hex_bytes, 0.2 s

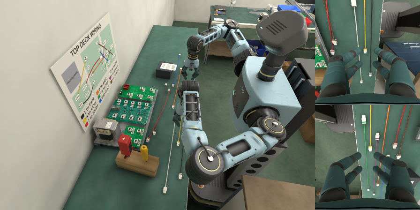R 202 678 886, 0 100 0, -98 0 19, 26, tips 19 -21 131, 19 21 131, -19 21 131, -19 -21 131. L 127 679 520, 0 100 0, 98 0 -20, 25, tips 19 21 131, 19 -20 131, -19 -20 131, -19 21 131. Base. Camera 822, 0 73 68, 100 0 0

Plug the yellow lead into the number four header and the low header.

800800800800800800C49800800800800800800800800800800800800800800800800800800C4F8008008008008008008008008008008008008578EC824
